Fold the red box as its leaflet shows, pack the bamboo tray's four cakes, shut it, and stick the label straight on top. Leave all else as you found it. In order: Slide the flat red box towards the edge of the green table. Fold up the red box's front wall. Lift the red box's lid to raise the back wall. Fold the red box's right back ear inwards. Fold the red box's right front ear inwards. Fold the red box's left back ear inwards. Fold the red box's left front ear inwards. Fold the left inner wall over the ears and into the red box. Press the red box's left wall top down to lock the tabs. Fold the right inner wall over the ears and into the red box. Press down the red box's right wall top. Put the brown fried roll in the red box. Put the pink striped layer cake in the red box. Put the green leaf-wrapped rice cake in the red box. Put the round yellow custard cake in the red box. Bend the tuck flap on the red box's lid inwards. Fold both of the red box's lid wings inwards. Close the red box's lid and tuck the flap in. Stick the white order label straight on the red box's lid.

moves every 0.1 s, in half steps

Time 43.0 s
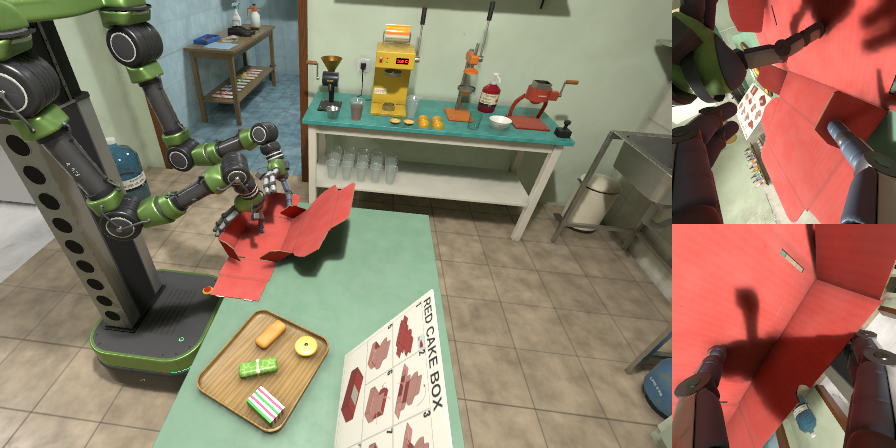C538 R429679467465594494419467452126t500425645i512574647m488574647e357653446 L460661488517541411543579544100t500558646i512442646m488441647e365655546

L504500545510500502500
L516508569516500502500
Ri500499500 L525518577516500502500
L524520559514500503500t500501500
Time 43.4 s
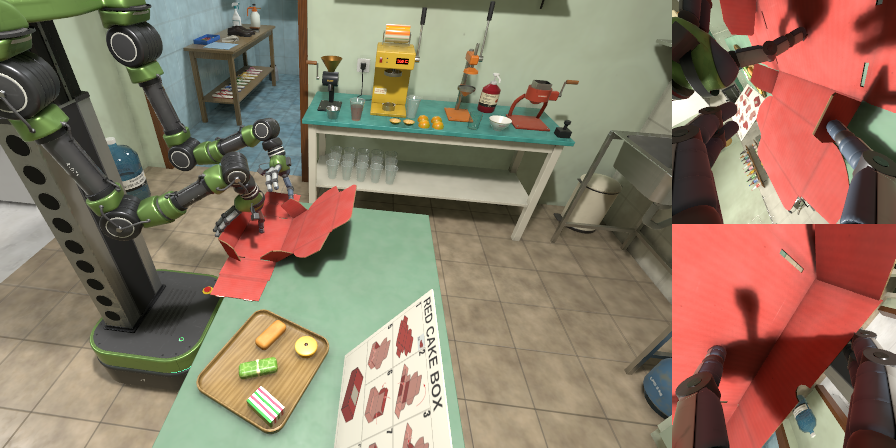C538 R429679467465594494419467452126t500425645i512574647m488574647e357653446 L461662496516547413542576549099t500558646i512442646m488441647e366654547

hold
L507508514504500501500
Lt500501500
hold
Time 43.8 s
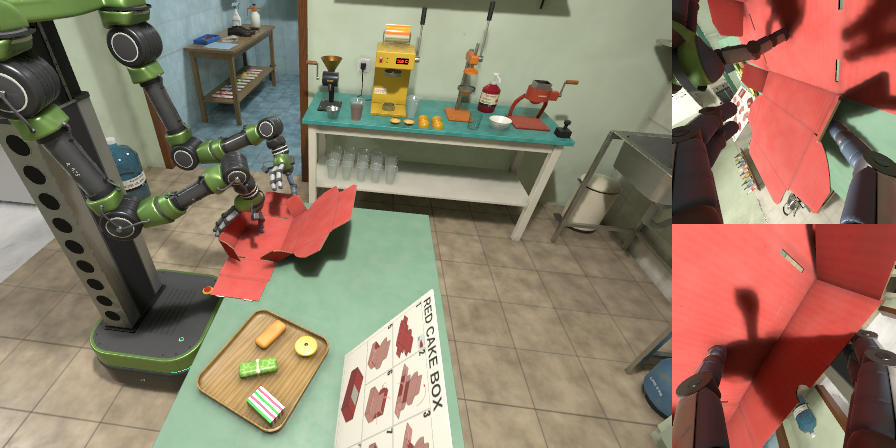C538 R429679467465594495419467452126t500425646i512574646m488574647e357653446 L463663501516550415541575552100t500558646i512442646m488441647e368654548

hold
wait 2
L503502497
L505504498
L508504497
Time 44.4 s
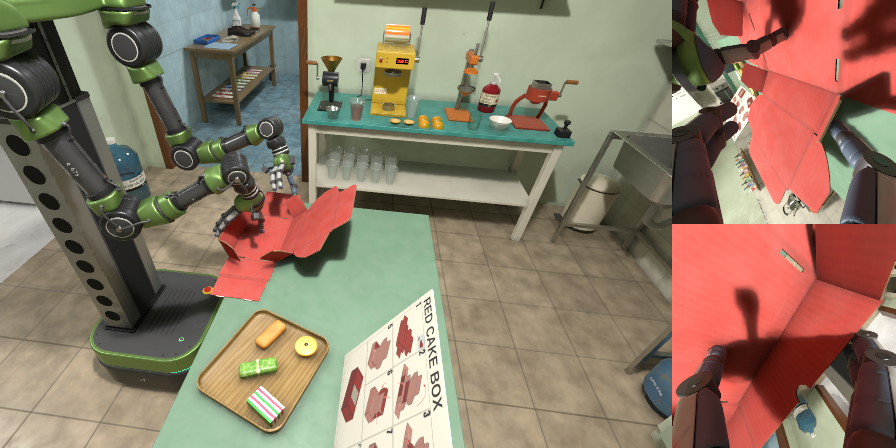C538 R429679467465594495419467452126t500425646i512574646m488574647e357653446 L463664500516550415541575552100t500559646i512442646m488441647e368654548

Ri500499501 L505502498
hold
hold
L471510525496476509500
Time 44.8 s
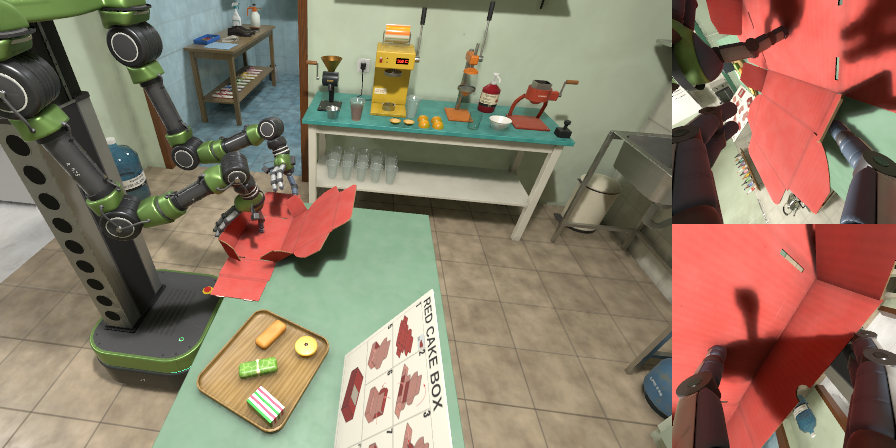C538 R429679467465594494419467452126t500425646i512574647m488574647e357653446 L464664500516550415541575552100t500559646i512442646m488441647e368654548

L439518551491450518500
Rt500496498 L407524571488428525500
L394524576487418527500
L389524572487412527500
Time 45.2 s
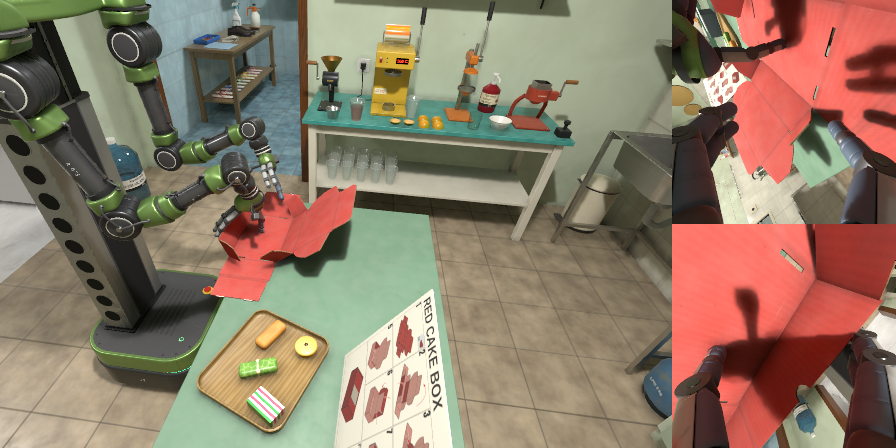C538 R429679467465594494419467452126t500425645i512574647m488574647e357653446 L451667510539548422512582557100t500559646i512442646m488441647e351657550

L392526565487406527500
L396524551486400529500
L403522532484394530500
Rt500497499i500498500 L428512497478390532500
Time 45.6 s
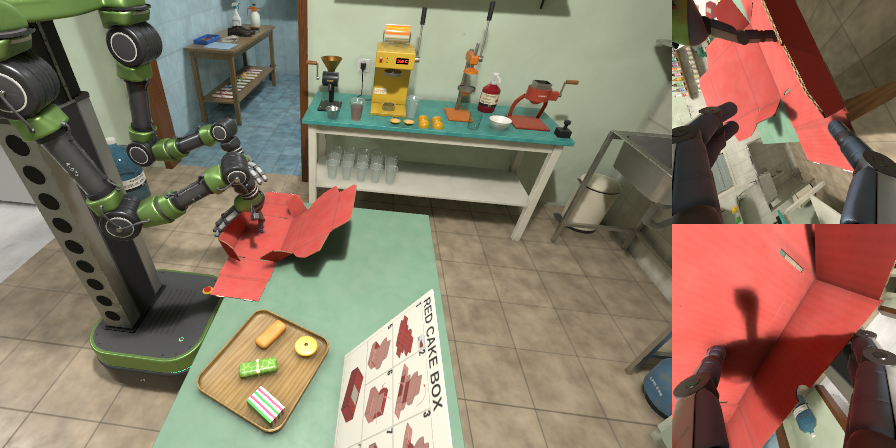C538 R429679467465594494419467452126t500424645i512574647m488574647e357653446 L436670518567551447472584546100t500559646i512442646m488441647e326655553

L460502465475396531500
L508490458480430522500
L546482465488472514500
Rt500498499 L570476465492512503500
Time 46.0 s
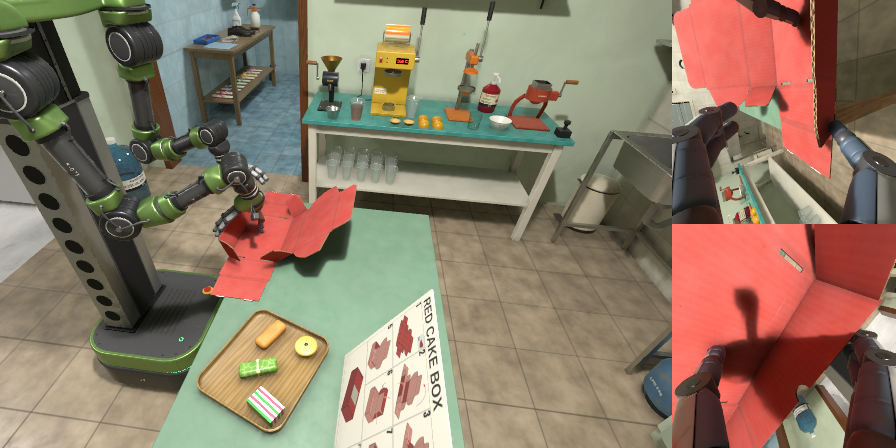C538 R429679467465594494419467452126t500424645i512573647m488574647e357653446 L436669513576556467450583523101t500559646i512442646m488441647e327654558

L573472458493538497500
L560474442491550490500
L545476432489552485500t500499500
Ri500500501 L523484425486550481500
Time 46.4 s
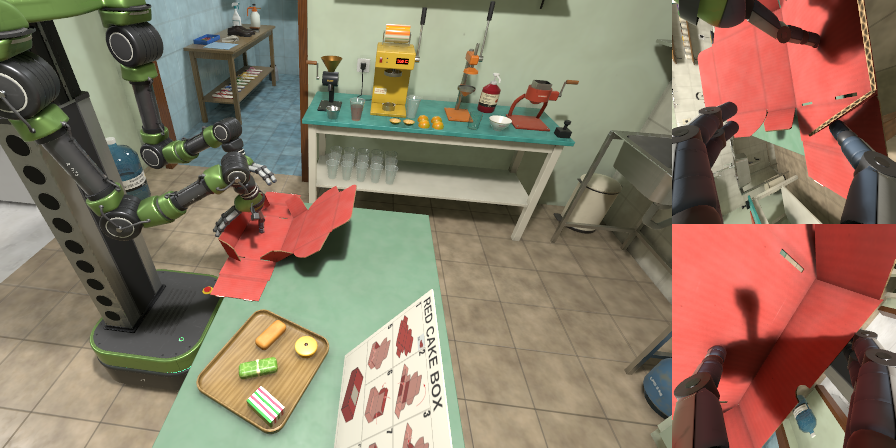C538 R429679467465594494419467452126t500425645i512573647m488574647e357653446 L445665504568550447460587530102t500560645i512442646m488441647e338656553

L506490427484546481500t500498500
L491494436485540483500
Rt500497499i500499500 L485498447486532488500t500498500
L487500462490524492500
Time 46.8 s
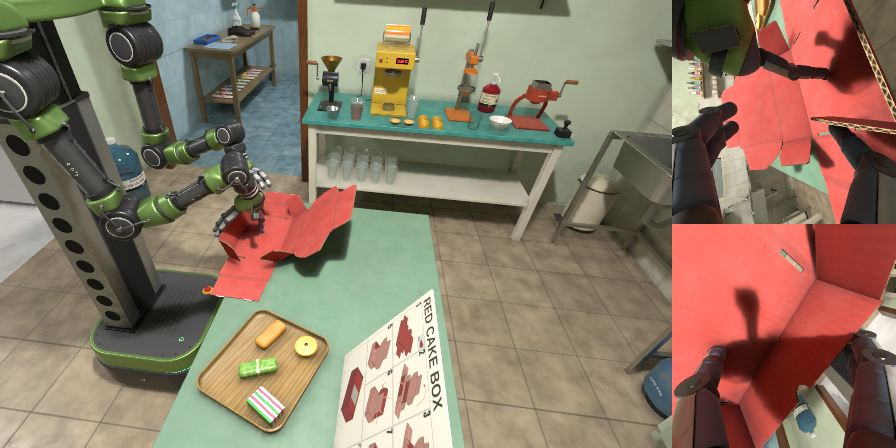C538 R429679467465594494419467452126t500425645i512574647m488574647e357653446 L443663495559540430474592531101t500559645i512442646m488441647e339656552

L493502480495512496500
L506502511503492503500
L519502540509474510500
L517506569515456517500
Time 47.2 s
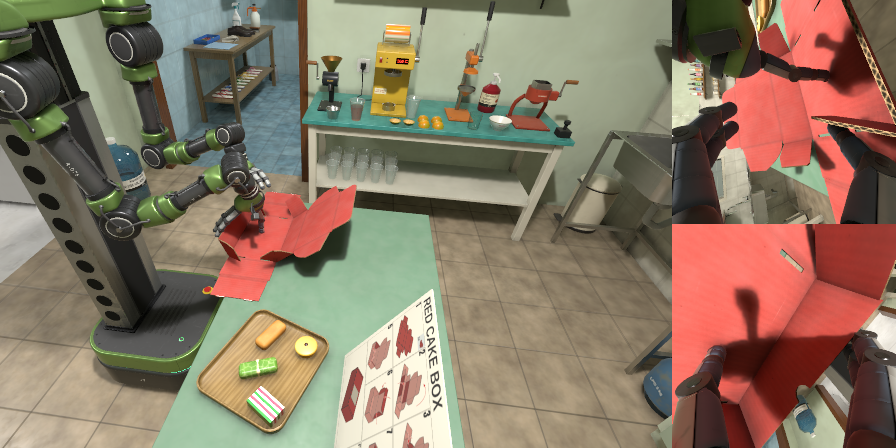C538 R429679467465594495419467452126t500425645i512574647m488574647e357653446 L444664496561542433472591531100t500558645i512442646m488441647e339656552

L506514588519450523500
L477528596512474524500
L451544597503508525500t500501500
L434562594494536521500
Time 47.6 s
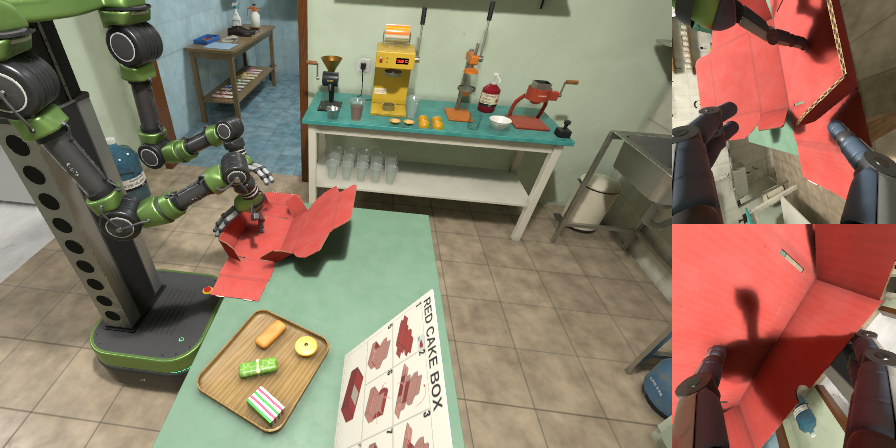C538 R429679467465594495419467452126t500425645i512574647m488574647e357653446 L440668511562553442458585532100t500558645i512442646m488441647e336656552

L433576592490552515500
Rt500498500 L441592588486556509500
L452604587486556503500
L460614585481552494500
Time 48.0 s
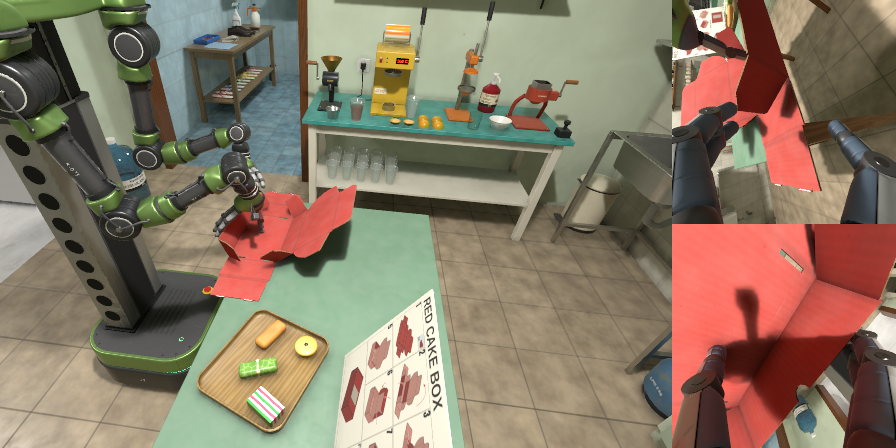C538 R429679467465594495419467452126t500425646i512574647m488574647e357653446 L431682524540551424464585537100t500559645i512442646m488441647e331656549

Rt500498499 L464618585475546486500
L471622583469532475500
Rt500498498 L481624579466516467500
Ri500500501 L500626569468492461500
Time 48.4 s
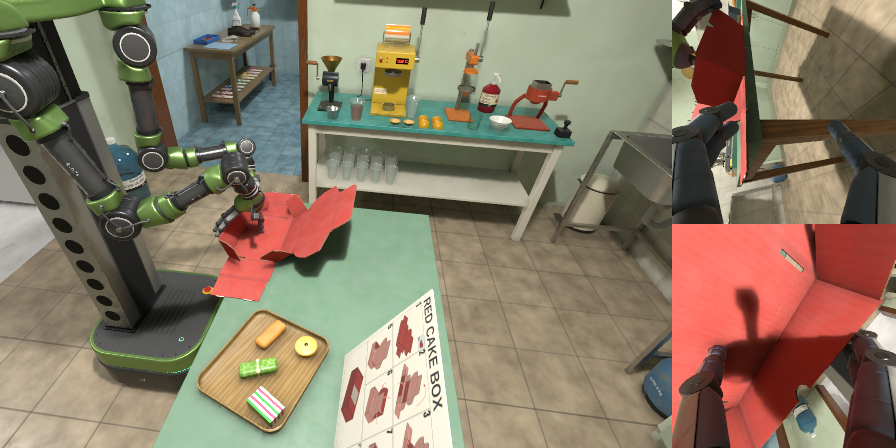C538 R429679467465594495419467452126t500425646i512574647m488574647e357653445 L426700537531532411481594527100t500559645i512442646m488441647e335656546

L518620557474474464500
L519590538483472474500
Ri500499500
Ri500498500 L508522507498488495500
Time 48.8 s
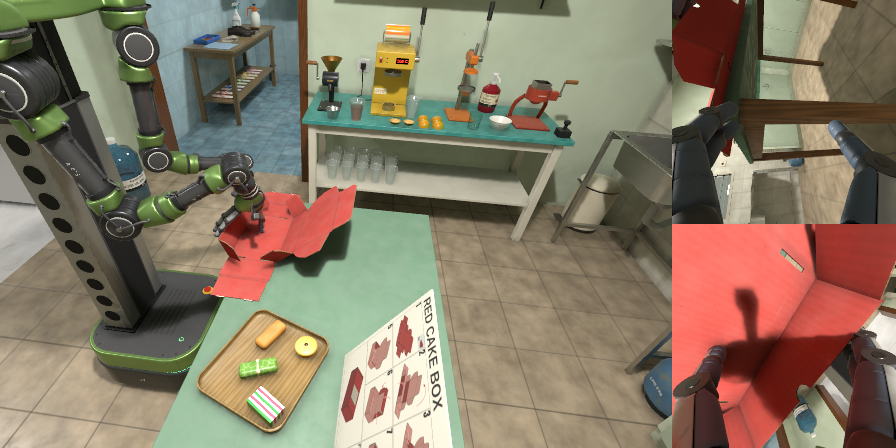C538 R429679467465594494419467452126t500425645i512575647m488574647e357653446 L429712543545517413492599515100t500559645i512442646m488441647e337656545

L504508501
Ri500498500
hold
L506502496t500504500i500496500m500496500
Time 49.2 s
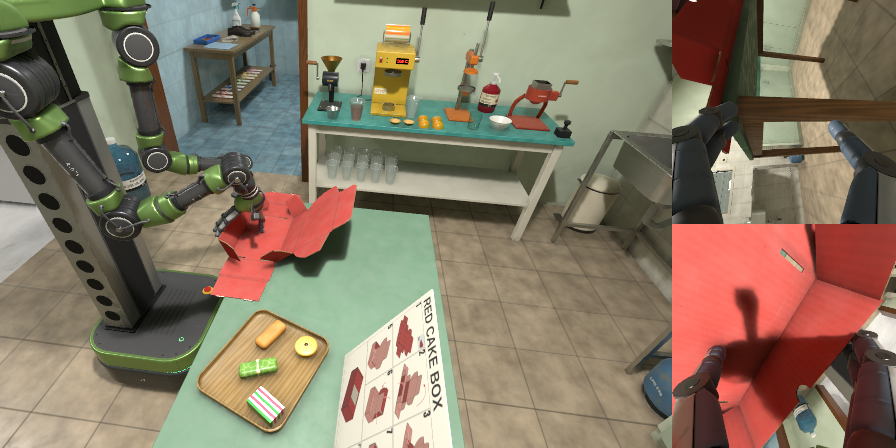C538 R429679467465594494419467452126t500425645i512574646m488574647e357653446 L429713543547517414492598515101t500559645i512442647m488441647e337656545

L532502485t500505500i500495500
L558494474502502501500i500496500m500496500
Rt500498500 L559450481505504498500
L544400492510506497500
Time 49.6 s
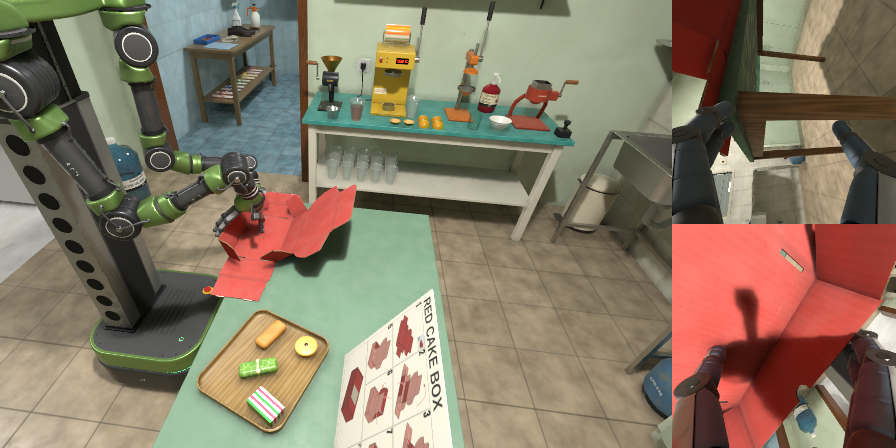C538 R429679467465594494419467452126t500425646i512573646m488574647e357653446 L436710540546518413492598517109t500564645i512437647m488437647e339656547

Ri500500501 L525360491518508499500
L513344479523510501500
L509350456527510502500
L506362438527510502500
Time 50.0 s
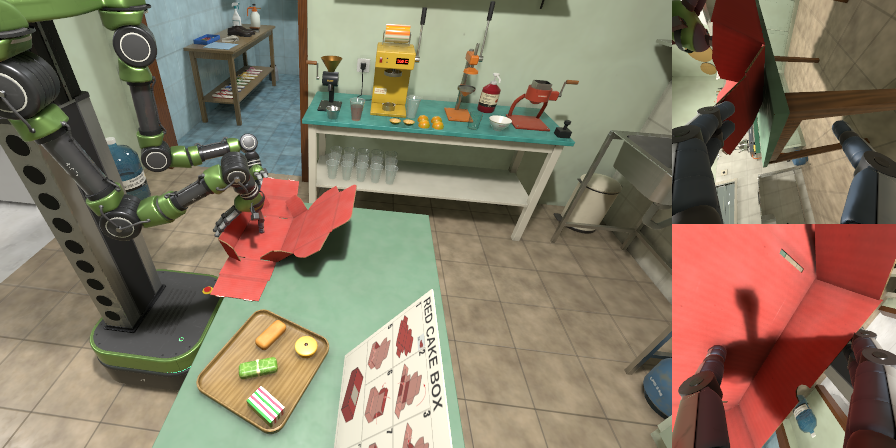C538 R429679467465594494419467452126t500425646i512575647m488574647e357653446 L438688537542529414493595529109t500564645i512439647m488437647e337656547

L504382420525512503500
L502400408523512501500
L507422402520510488500i500497499
Rt500498499 L515444403515512474500i500496499
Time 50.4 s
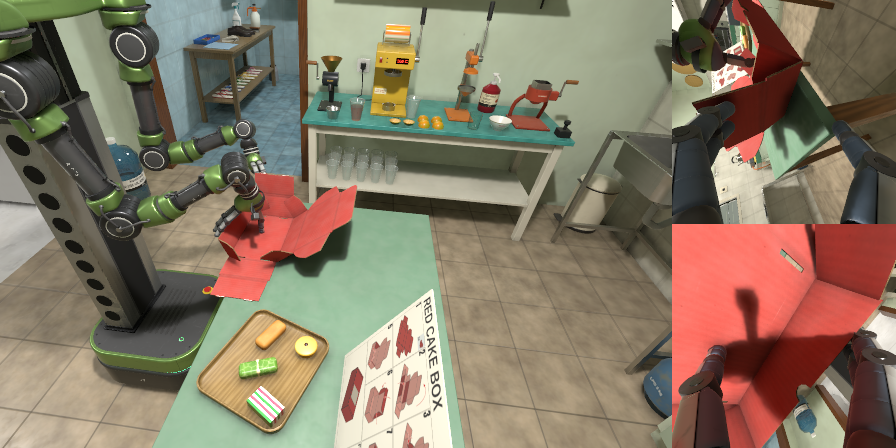C538 R429679467465594494419467452126t500425646i512575647m488574647e357653446 L439673524538539416496591541109t500564645i512439647m488437647e337656548

Ri500498500 L526466418502524458500
L539484436489540446500
Ri500498500 L547494452479554440500i500497500
R498524495492500514500t500498499 L559500459475562438500
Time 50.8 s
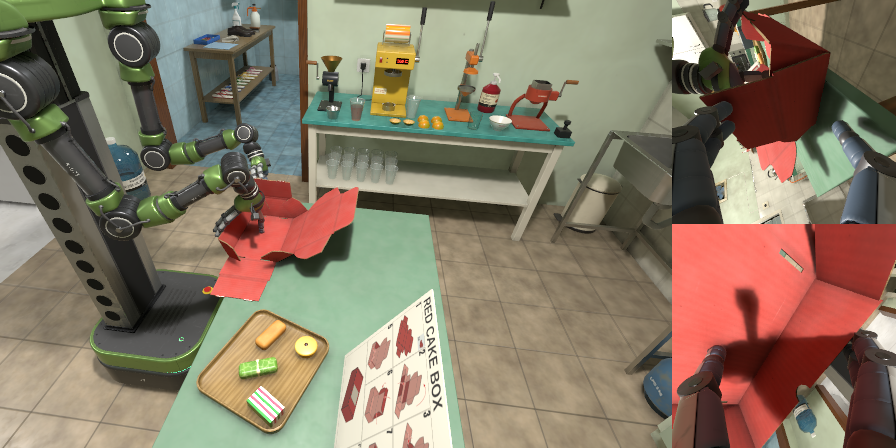C538 R429679467465594494419467452126t500425646i512573647m488574647e357653446 L444669513528526408529590534110t500564645i512436646m488437647e338656549

R499524493492496514500 L590502458476570441500
R502524490492490514500 L621506456480576447500
R503524488493484512500 L644510456485564468500i500501500
R506524485493480512500 L645514461485548490500
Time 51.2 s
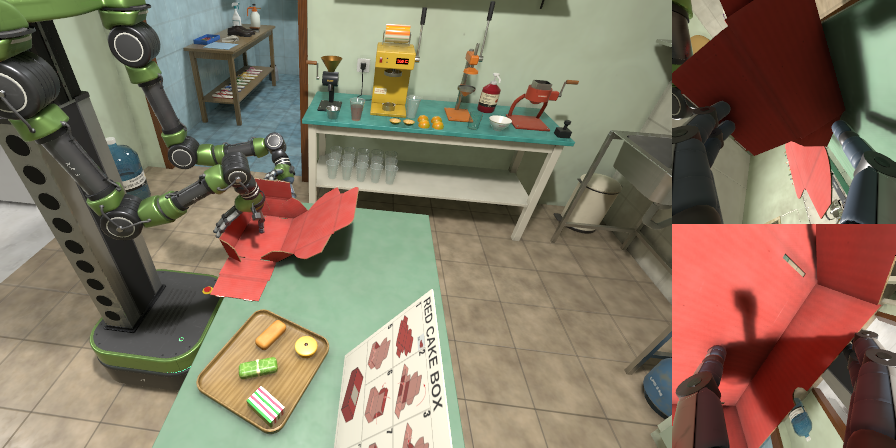C538 R430679467466594492422467448126t500425646i512574646m488574647e357653446 L460670507497511401559581507111t500564645i512434646m488437647e362655552

R504524484493480512500 L614516464483538506500i500502500
R503524486493482512500 L574516465478536511500i500502500
R501524487493484512500t500497498 L539514468472536510500i500503500
R500524489493488512500 L514510471470534505500
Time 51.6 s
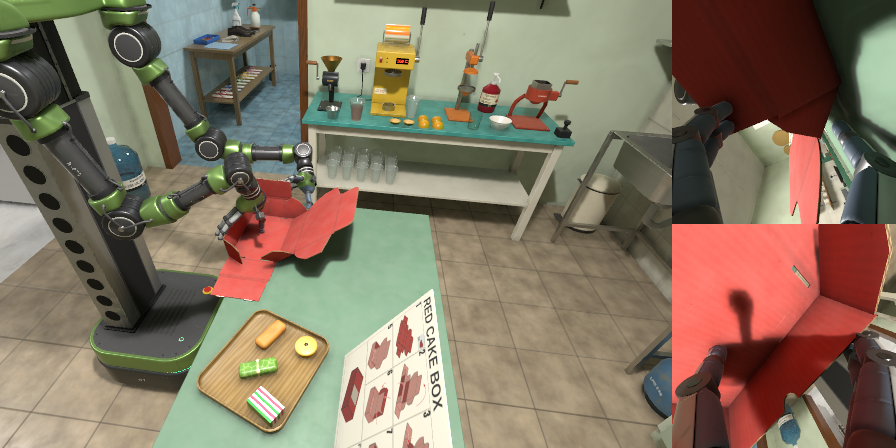C538 R431679465467594489427467440126t500426645i512574646m488574647e358653446 L472671502477498403554583485110t500564645i512437646m488436647e388646553

R499524491493492512500i500498501 L497498480478528491500i500501500m500501500
L483488489487522473500
Rt500496499i500498502 L469482496494516461500
L459480501496514457500m500501500
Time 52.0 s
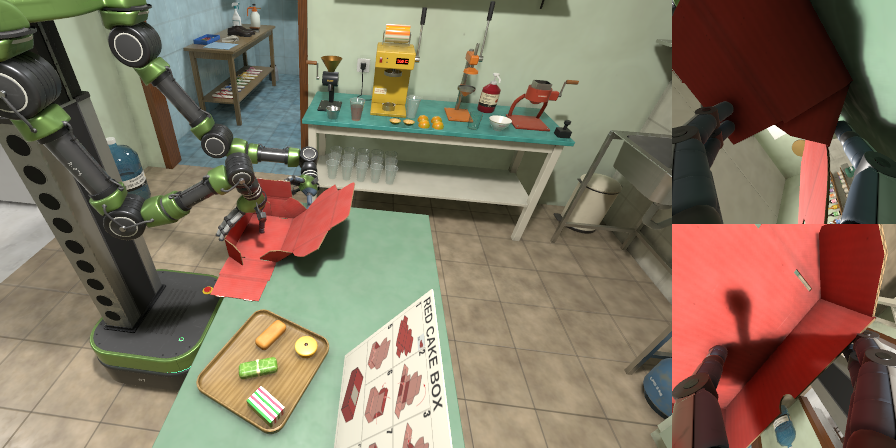C538 R432679465467593488429466438126t500426645i512576646m488574647e359653446 L469670500464494407561574472111t500565645i512437646m488437646e395643553

L452482502501514460500
Ri500496502 L449484503503514465500
Rt500495499 L454490503502502479500
Rt500495498i500495501 L459494501497488490500t500497501
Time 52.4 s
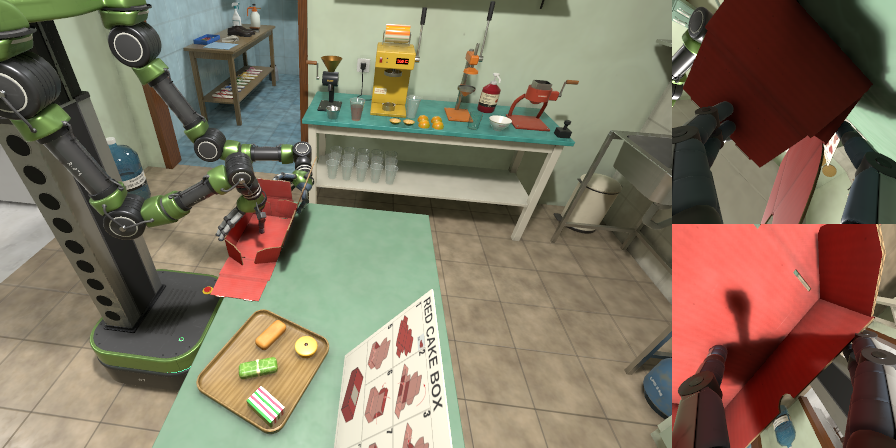C538 R431679465466593488429466438126t500426647i512575647m488574647e359653446 L462668501460502409572562470112t500566645i512437646m488438646e387647553

L467500491498470495500
Ri500496501 L473502483505456493500t500496501m500499500
L477502476514452486500
L479502472523456479500t500496501
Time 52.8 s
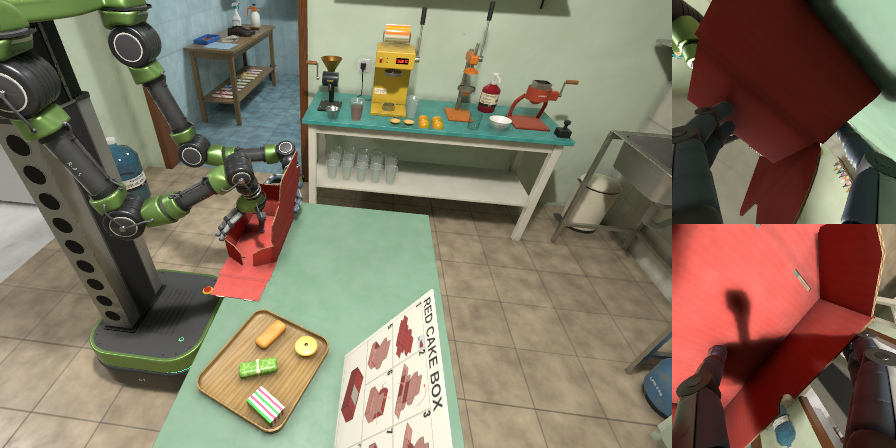C538 R431679465467593488429466438126t500426646i512573647m488574647e359653446 L458668499479507402580559487112t500566645i512437646m488437646e372653552

L481506471533466472500t500496501
Rt500495497 L483510472541474467500t500495502i500500501
Rt500494497 L486514477548486465500
Ri500498501 L488516482553494465500t500494502
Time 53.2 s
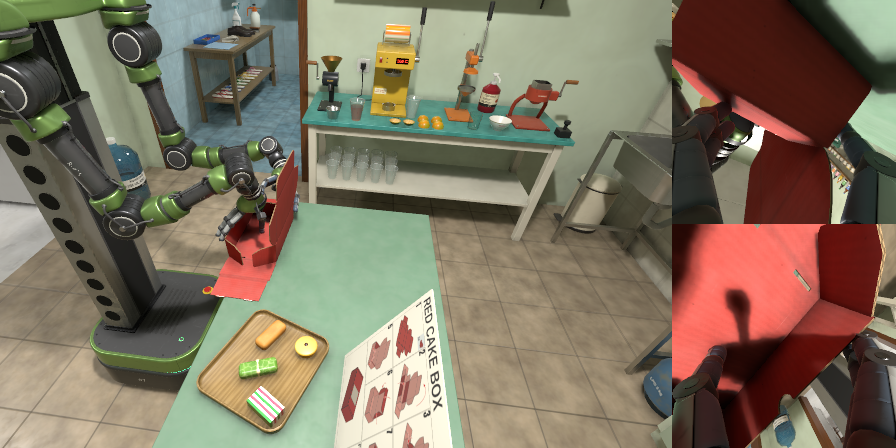C538 R431679465466593488429466438126t500425645i512573647m488574647e359653446 L456670496495529405589545509112t500566645i512436646m488437646e359656550

L491516486555502470500
L494518489556506477500t500494501i500501501
L497520492556510488500
L500522494553508496500t500494501
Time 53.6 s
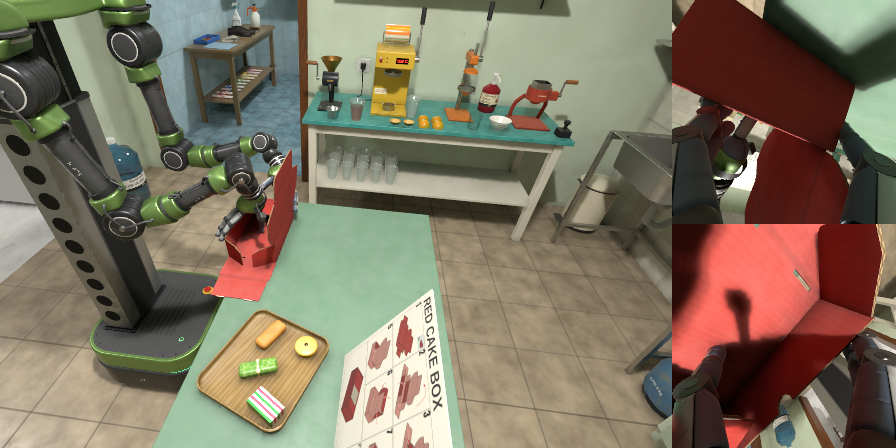C538 R431679465466593488429466438126t500425645i512574647m488574647e359653446 L456672494496556417594531516110t500564646i512437647m488437646e358656549

L508520497546498499500
L513516499536488501500
L513510499523486501500i500501499
Rt500495498i500498501
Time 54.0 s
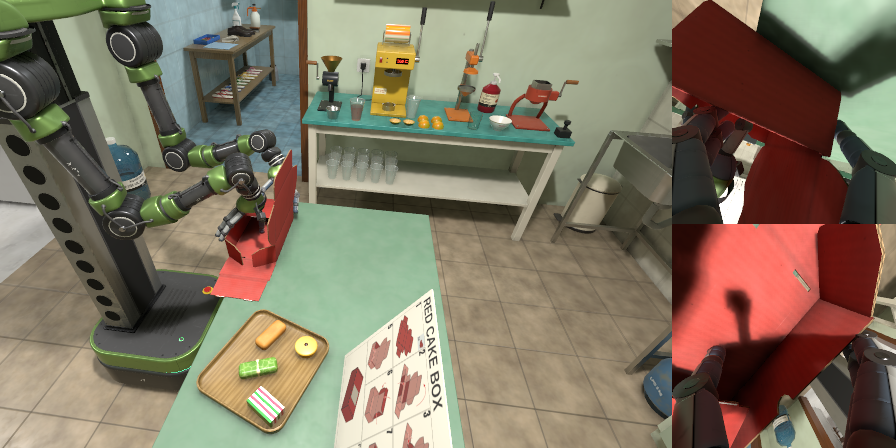C538 R431679465467593488429466438126t500425645i512574647m488574647e359653446 L457674494499570428593527525108t500560646i512434646m488437646e361655547

Lt500499500i500504500
Rt500495499 Lt500501500i500505501
Lt500502499
Lt500503499i500506502
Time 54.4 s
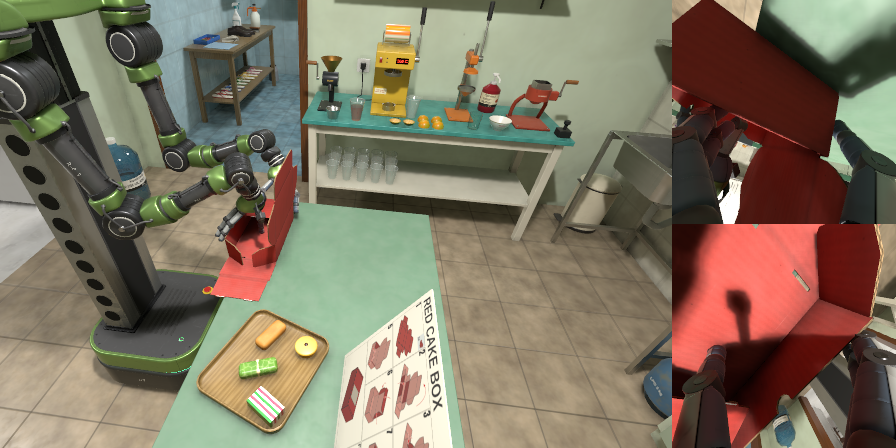C538 R431679464467594488429467438126t500424646i512573647m488574647e359653446 L457674494500571429593527527109t500561646i512434645m488437646e361655547

Ri500499501 L506504500501496498500t500498499i500509501m500505500
L516502504505480498500t500489500i500515501m500512500
Rt500496497 L525502508512460498500t500488500i500515501m500512500
L525502512518444503500t500488500i500515501m500512500
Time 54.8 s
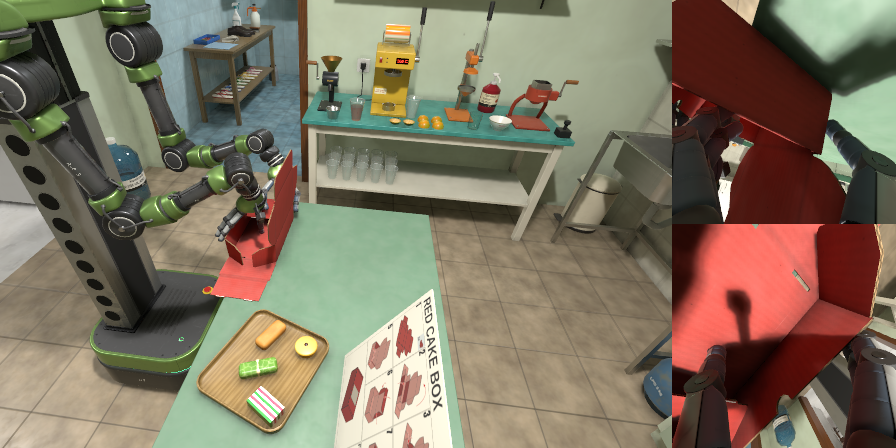C538 R431679464467594488429467438126t500424646i512574647m488574647e359653445 L459674495508573432589526538091t500552646i512441646m488448646e360655547

Ri500498500 L518502514521438506500t500504500i500515501m500511500
Rt500496497 L503502514519440512500i500515501m500505500
L489506511515448517500i500514501m500505500
L474508507510460519500t500483499i500510501m500508500
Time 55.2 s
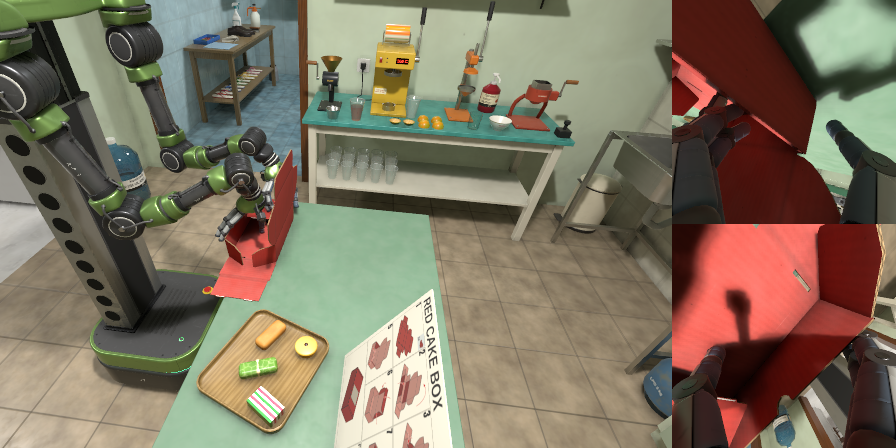C538 R431679465467593488429467438126t500424644i512574647m488574647e359653446 L459675497521580443572527564087t500556646i512450646m488456646e359655545

L465510501506472517500t500475498i500513500m500513499
Rt500496499 L460512499502484516500t500483499i500507501m500507500
Rt500496499 L458512496499492513500t500490499i500510500m500508500
L461512495496498509500t500507501i500502500m500493501
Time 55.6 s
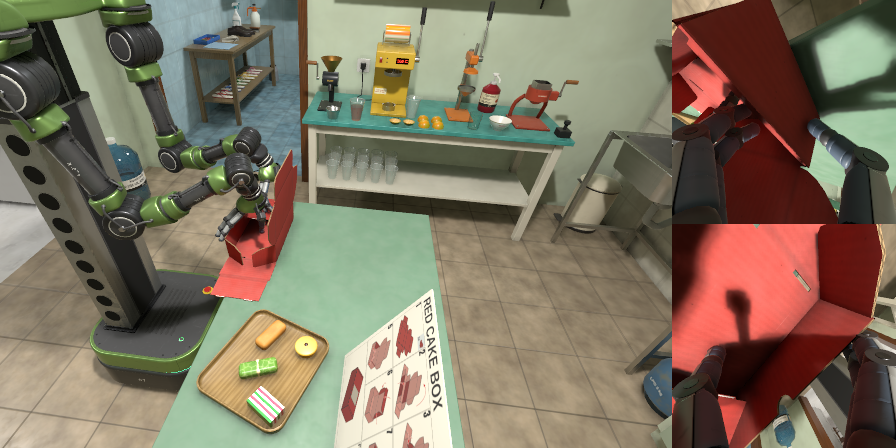C538 R431679465467594488429467438126t500425645i512574646m488574647e359653446 L454676497520582446563531571055t500535645i512458647m488467646e358656545

R497524497t500496499 L464510494495500507500
L467510496494500504500m500492500
L474508496495498502500
L480508496496496500500
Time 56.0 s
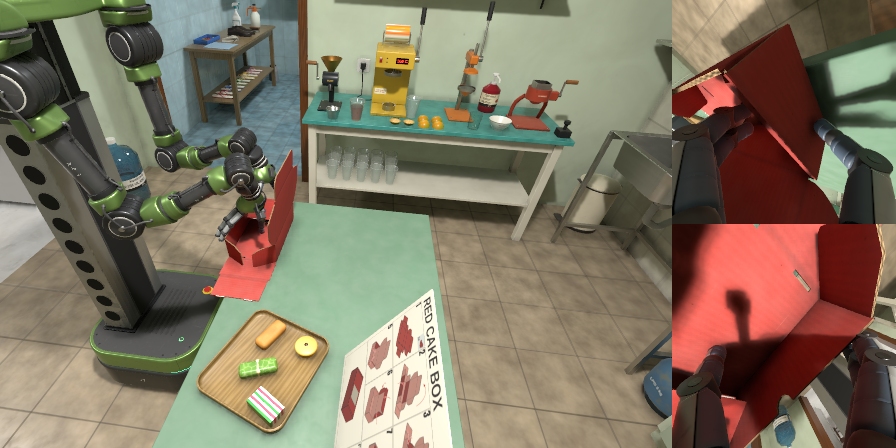C538 R431679465467594488429467438126t500425646i512574646m488574647e359653445 L449677496519581444562535571068t500543646i512457647m488458647e354656547

L486508499498494499500
L492506499
Ri500499501 Li500502500
hold
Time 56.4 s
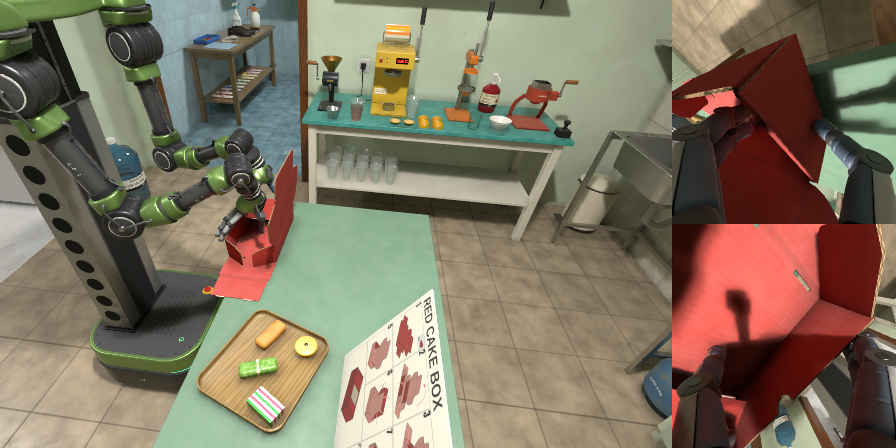C538 R431679465467594488429467438126t500425646i512575647m488574647e359653445 L447677496521580444560535572069t500543646i512458646m488458647e352656547

hold
L500504500501496498500i500501500m500504500
L502506501501490496500m500505500
L502508501503484497500m500505500
L504508500504478495500i500500501m500505500
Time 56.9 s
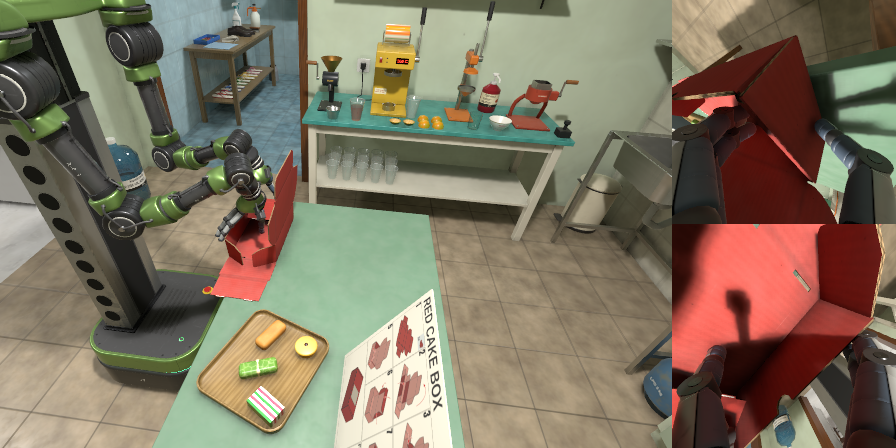C538 R431679465467594488429467438126t500425646i512575647m488574647e359653445 L447678496524580445558534574067t500543646i512457646m488462647e350656548

Ri500497501 L504508500505476498500i500501500m500505500
L506508500505472498500i500501500m500505500
L508508501504470500500i500501500m500505500
Rt500497498 L510508502504468500500i500501500m500505500
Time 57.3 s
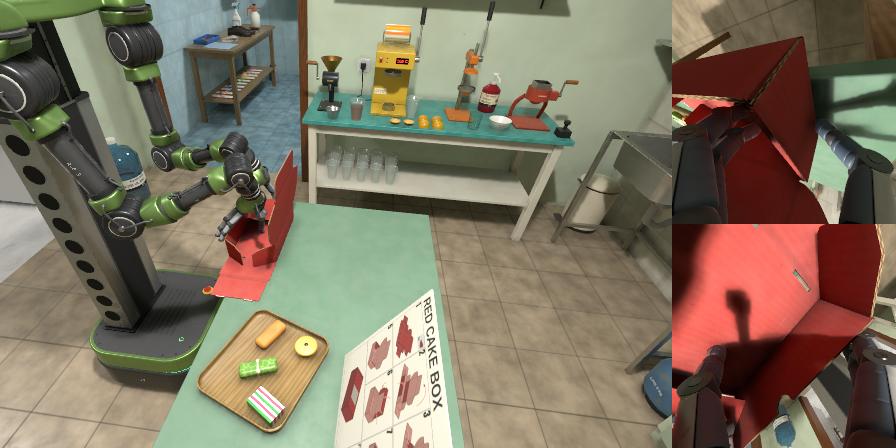C538 R431679465467594488429467438126t500425646i512574647m488574647e359653445 L447679496532581451547532582065t500543646i512455646m488467647e350656548

L510508502506468502500i500501500m500505500
L510508502506468502500t500494499i500505500m500504499
L510508502507470503500t500480497i500515499m500514497
L510508502510472502500t500469492i500525497m500524493
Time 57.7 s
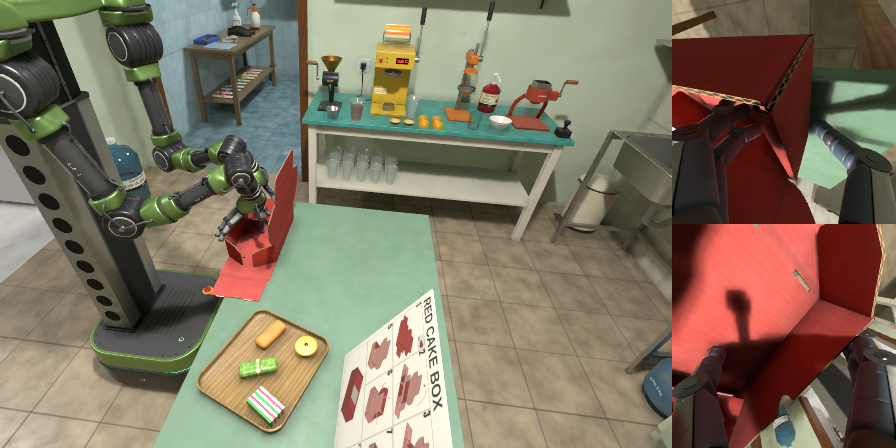C538 R431679465467594488429467438126t500425645i512574647m488574647e359653446 L449679497539582458533530590055t500536645i512459646m488470646e352656546

Rt500497499 L511508504513474501500t500470491i500525496m500525492
Ri500498500 L510506502514476501500t500477491i500521495m500523492
Rt500497499 L508504501516478502500t500473489i500519494m500523493
L505500498518480503500i500514496m500521494
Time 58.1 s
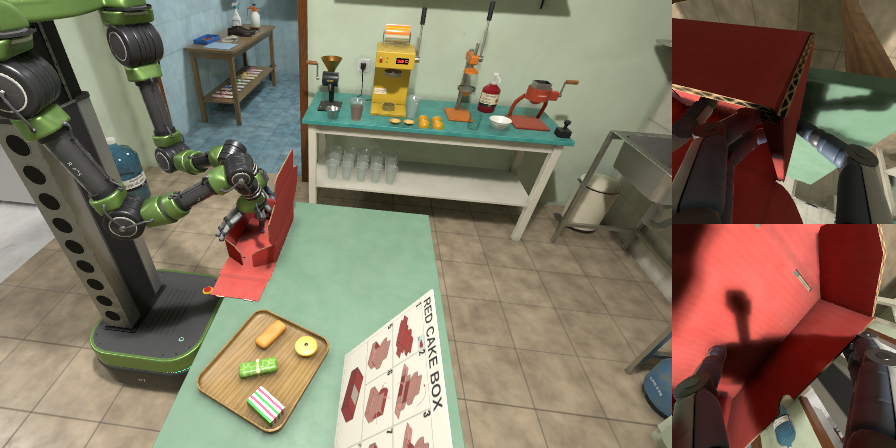C538 R431679465467594488429467438126t500425645i512574646m488574647e359653446 L450681498543585470520523595019t500520641i512483642m488486643e355656544

Rt500496499 L506504500520484504500t500476490m500521494
Ri500499501 L506506502522488504500t500475489m500522493
L507510505523494503500t500474488i500512496
Ri500500501 L506512507522498498500m500522492
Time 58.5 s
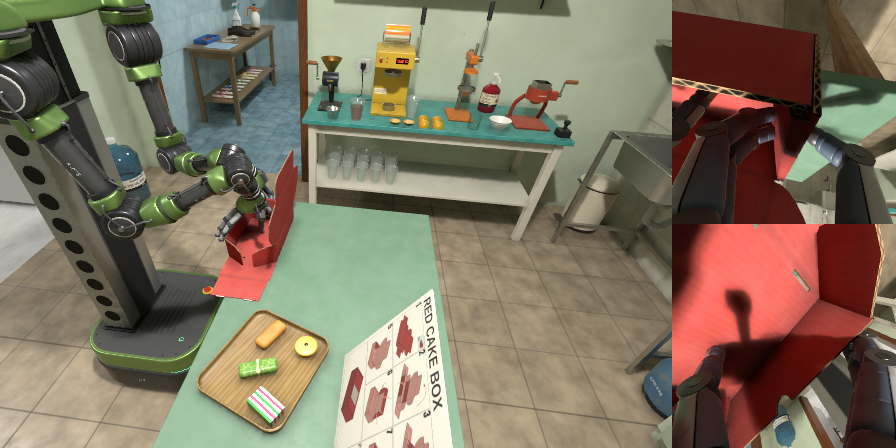C538 R431679464467594488429467438126t500424645i512573647m488574647e359653445 L450681498543588482514514598017t500519643i512484643m488486644e358655540

Rt500498499 L505512509516500487500
L505512509506498479500
L505512509502498479500
Rt500499500 L506514507
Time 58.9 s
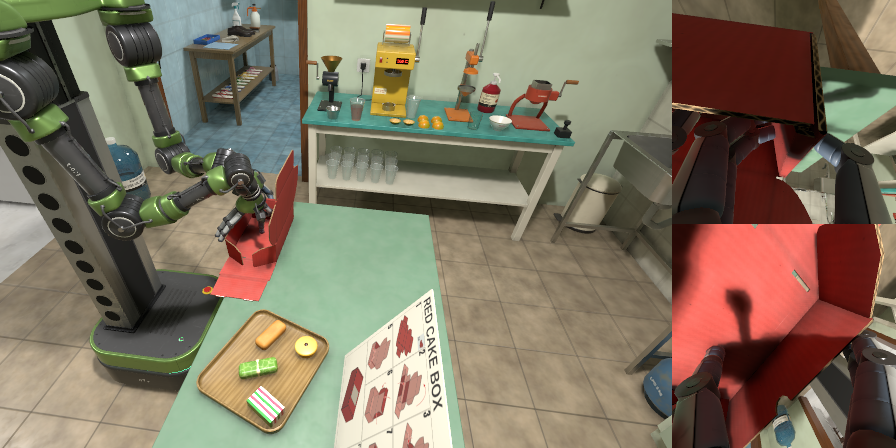C538 R431679464467594488429467438126t500423645i512574647m488574647e359653445 L450681498551585486515508599017t500518643i512483642m488486644e356656542

hold
L508514507503498499500
Ri500499500
Rt500500499
hold
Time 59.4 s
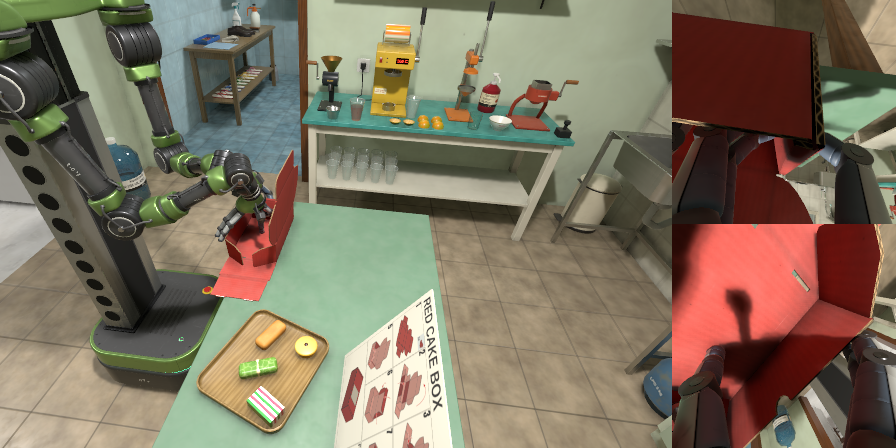C538 R431679464467594488429467438126t500424645i512574647m488574647e359653445 L450681498553583485515508599017t500518642i512483642m488486644e354656543

Ri500499500 Li500514496
hold
Rt500501501 L510514508
L512516509502500501500
L511512511493500501500
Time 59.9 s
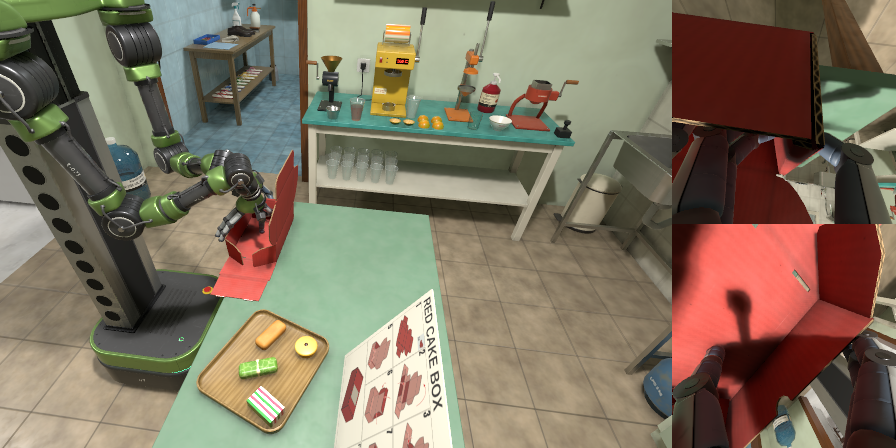C538 R431679464467594488429467438126t500424645i512574647m488574647e359653446 L450681499553583485515508599017t500518642i512483642m488486644e354656543

Rt500501501 L511508511483498504500m500524490
Rt500502501 L510506513474498505500
L510502513469498507500
L508500512467498506500
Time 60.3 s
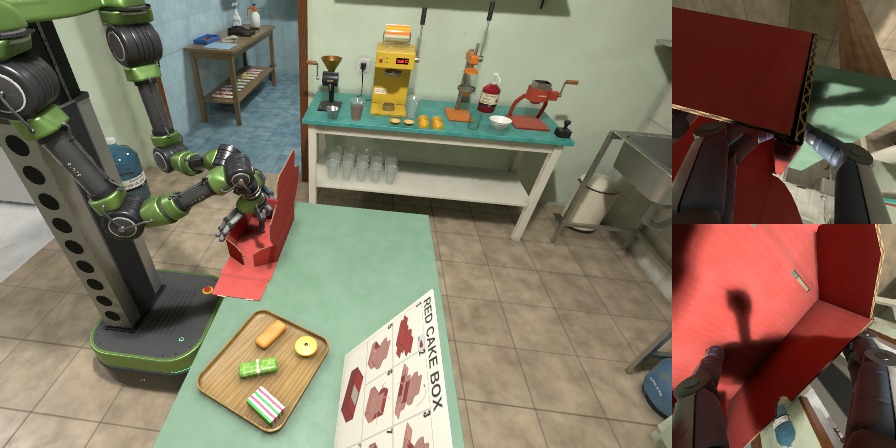C538 R432679465467594488429467438126t500423645i512573647m488574647e359653446 L450681499551582474515521597016t500517642i512482643m488484645e353656545

Rt500503502i500501500 L507496509467498506500t500478489i500515495m500526489
Rt500503502 L508496507468498504500
Rt500504502 L508494507471498503500m500528487
L506494507478498502500
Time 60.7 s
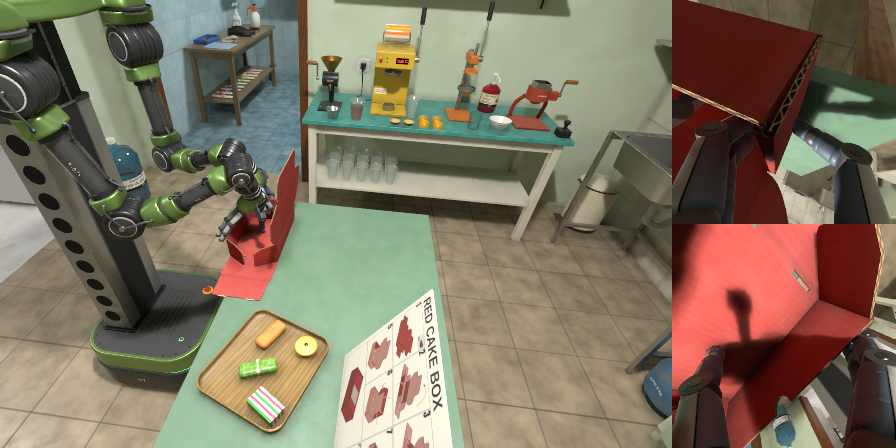C538 R432679465467594488429467438126t500423645i512575646m488574647e359653446 L451681500549578461514537592016t500516642i512483644m488483646e351656547

L505494504484498502500
Rt500504502
Rt500504502 L504494501493498501500t500478489i500515494m500531485
Rt500505502i500499501
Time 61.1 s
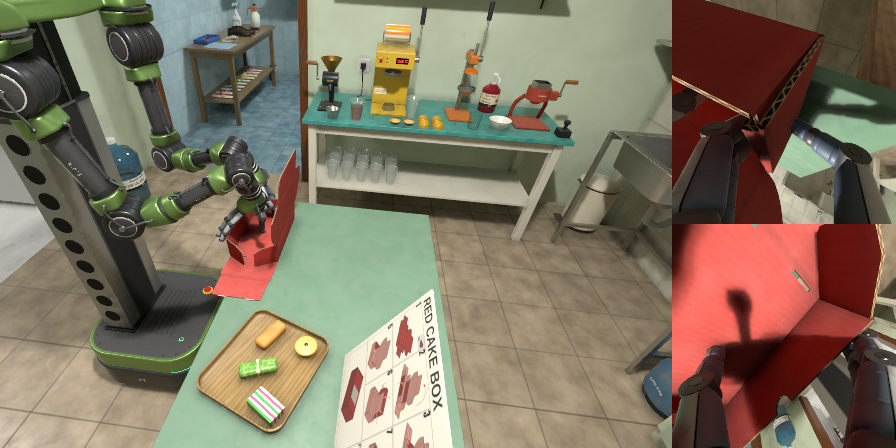C538 R432679465467594488429467438126t500424645i512575646m488574647e359653445 L451680500548577458513541590010t500515641i512489642m488487646e350657548

L504494501498498499500
Ri500498501 L503500499519498497500t500477489i500510496m500528486
L503506497539498494500
L503510493555498492500
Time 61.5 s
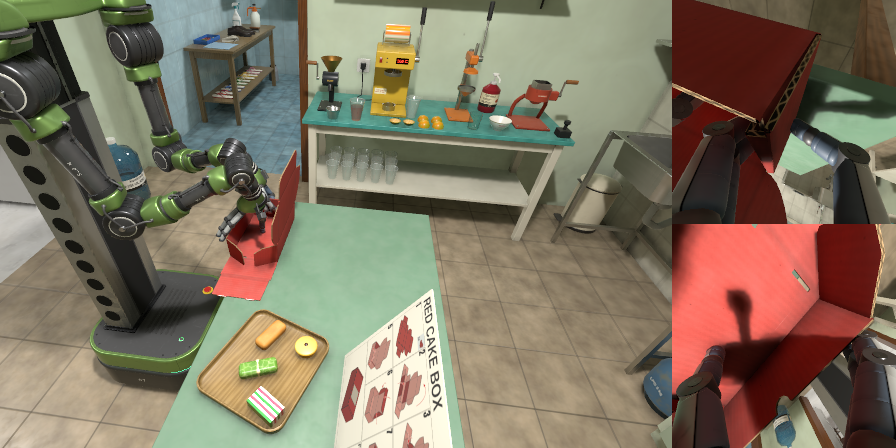C538 R432679465467594488429467438126t500424645i512575647m488574647e359653445 L451681500550580466514531594008t500514642i512490642m488489645e351656547

Rt500506502i500497500 L501514492558500491500t500477489i500510496m500529486
L502514494543500494500
Lm500526487
L503514499
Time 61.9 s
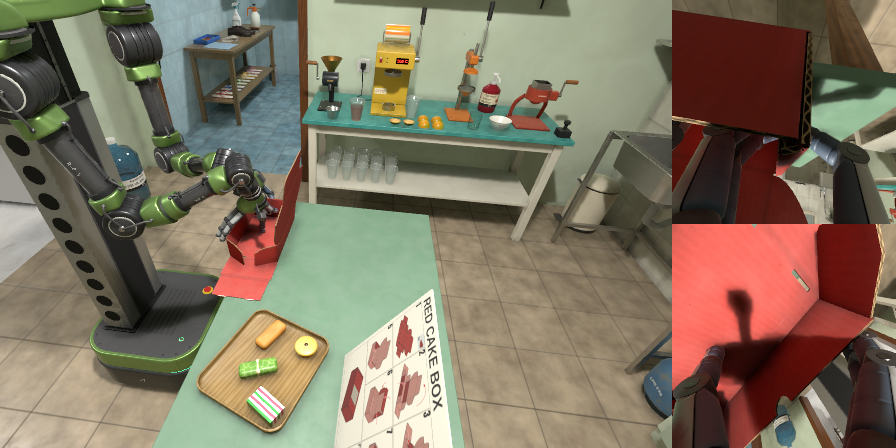C538 R432679465467594488429467438126t500423645i512573646m488574647e359653446 L451681500553583484514510598007t500514642i512490642m488491644e354656543

Rt500507503
Ri500500501
Rt500508503i500501500
hold
L506514502504500501500
L507514503
